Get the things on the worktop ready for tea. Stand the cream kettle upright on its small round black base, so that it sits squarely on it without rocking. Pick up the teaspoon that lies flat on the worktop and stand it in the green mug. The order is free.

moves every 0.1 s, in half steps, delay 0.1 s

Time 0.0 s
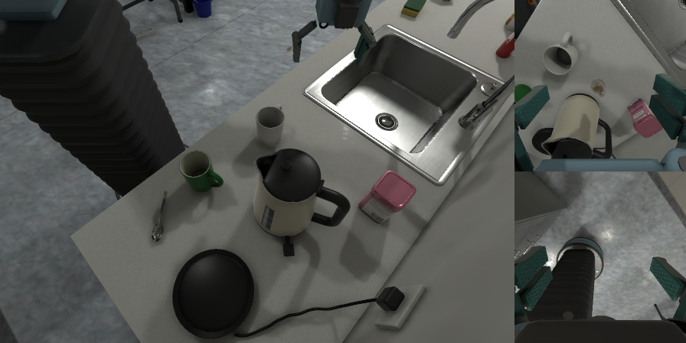C562 R308611280500600500400500500120e308573337 L539597367500600500600500501120e484541393

hold
L500502500500504500500
L504508501500514497500
L514520499496534492500
L520534491493558487500
L526542472491580480500
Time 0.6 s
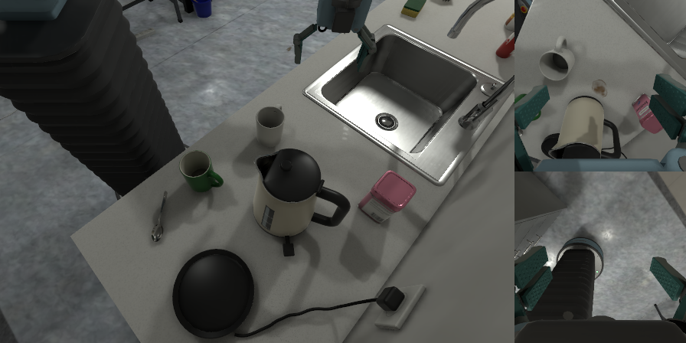C562 R308611280500600500400500500120e308573337 L541600367504600498598496483120e485542395

L527542442488598470500
Re499500502 L523528408484608459500e507550526
Re499500502 L518506373482614446500e505560519
L510478348479612437500e500562503
L502450349479594434500e498552490
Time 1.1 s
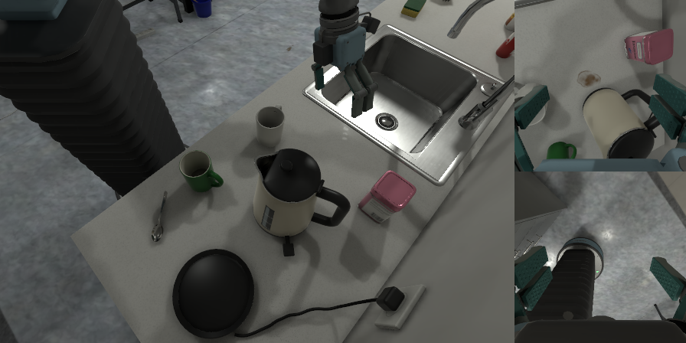C562 R308611280500600500400500500120e308573337 L546606346525593473538465414120e487552402

L496432360478578435500
L492432393482556446500
R499500502 L493452432487534466500
L497476469493514484500
L502494491
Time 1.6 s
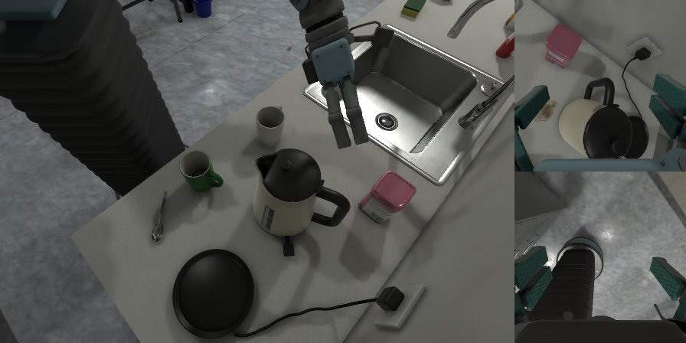C562 R308611280500600500400500500120e308573337 L544593318540573444470453417120e486562399

hold
hold
L495520483499500502460
L488540464500500500460
L482554449498500499460
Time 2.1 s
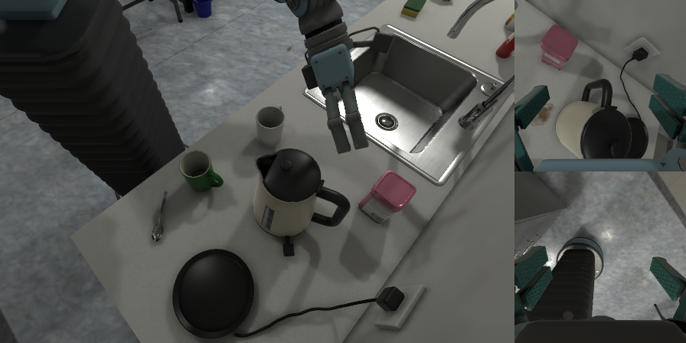C562 R308611280500600500400500500120e308573337 L543597315540572443470452418111e484568394

L479560444498500499460
L483556448498500499460
L489550457501498498471
L495542468
L501534477498500499500
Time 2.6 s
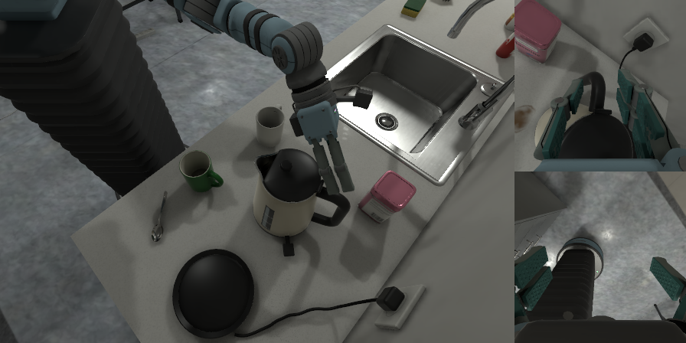C562 R308611280500600500400500500120e308573337 L540610303540572443470452418044e478576382

L505530484
L509528486
L506526487
L503522490501500498500
L501514493
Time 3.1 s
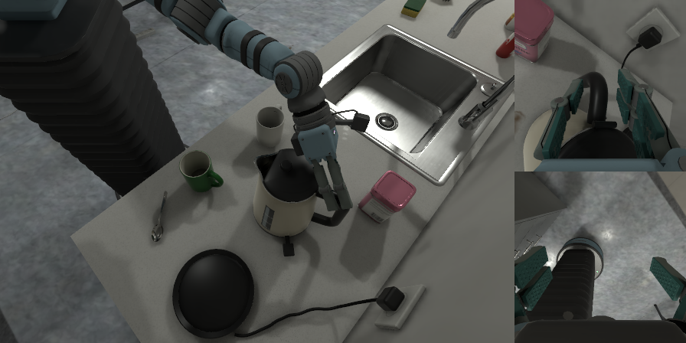C562 R308611280500600500400500500120e308573337 L541618299540571443469451418044e474576373

hold
hold
hold
hold
L499500502500500500460
L500500500500500500460
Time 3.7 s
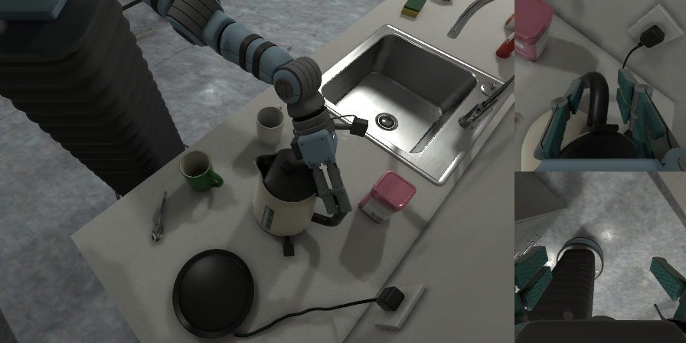C562 R308611280500600500400500500120e308573337 L541619298540571443469452418044e473575371

L500500500500500500460
L498498499500500500466
hold
L499498502
hold
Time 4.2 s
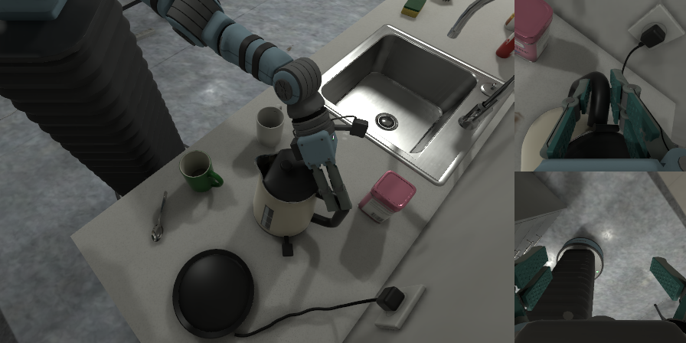C562 R308611280500600500400500500120e308573337 L541619298541572444470452417025e473575371

L499496504
L496492505497500497500
L495488506497500495500
L494486508495502493500
L496488515497498495500
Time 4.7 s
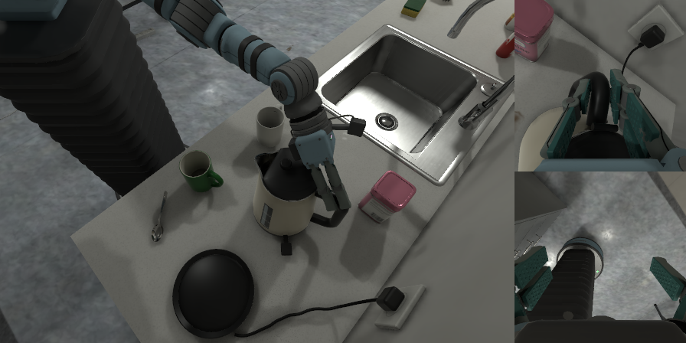C562 R308612279500600500400500500120e308573337 L541619298542571444470452417025e474578374

L499490520498492496500
L504492527497484497500
L508492535497478497500
L509494543498474499500
L509496546500472500500
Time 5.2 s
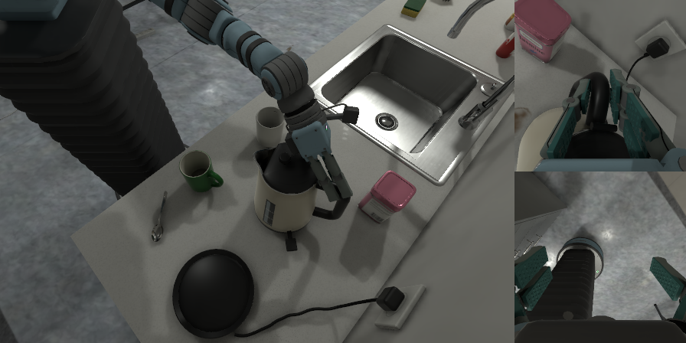C562 R308611279500600500400500500120e308573337 L542617304550569448479451415024e476582382

L508494548500470497500
L504494549500468497500
L499494548500468500500
L496496549500468500500
L494496549500470500500
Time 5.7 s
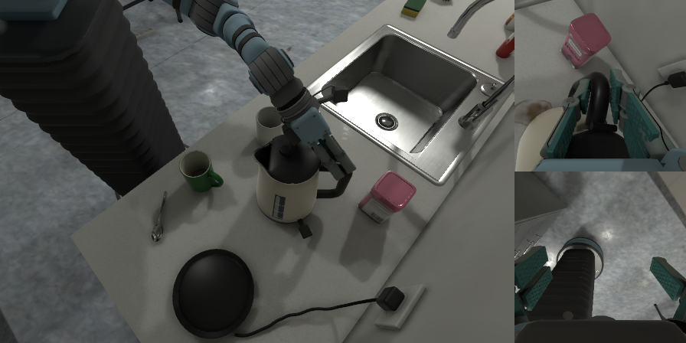C562 R308611280500600500400500500120e308573337 L544617318564569467508451413024e479583391

L491496549501468498500
L488494550501468498500
L485494547500470500500
L483494543500470500500
L484496539502474501500
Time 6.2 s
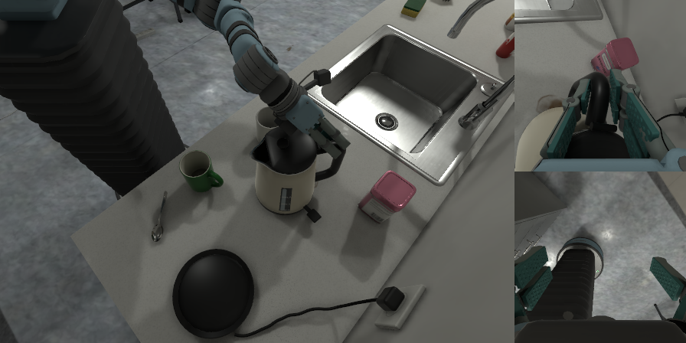C562 R308611280500600500400500500120e308573337 L541617330572569487533451419024e480582394

L488498531500480503500
L492502522500486503500
L500506516499492504500
L505508509498498506500
L505502504497500503500
